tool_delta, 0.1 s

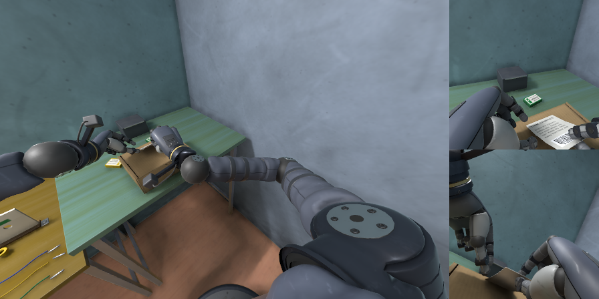R -238 313 405, -60 58 55, -35 -81 48, 0, tips 15 41 123, 17 52 125, 7 45 63, -10 43 56, -22 42 50. L -314 329 401, 44 74 51, 62 16 -77, 14, tips 15 -26 124, 16 -68 125, 6 -44 75, -10 -40 66, -21 -39 59. Base. Camera 444, 0 65 76, 100 0 0

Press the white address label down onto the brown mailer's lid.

R498483502500500500501t501506498i501491496m500500500r500499500l500500501 L510474523500490500499t500500500i500500500m500500500r500499500l500500500 B500500500
